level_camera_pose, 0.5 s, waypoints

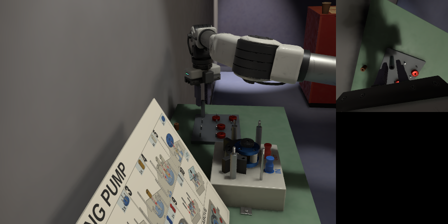R 99 428 1053, 1 100 -1, 90 0 43, 24. Base. Camera 1348, -2 40 92, 100 5 0
R525607513501600499590500543024 B500500500

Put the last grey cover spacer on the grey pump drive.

R525609513502600499590499543000 B499500500
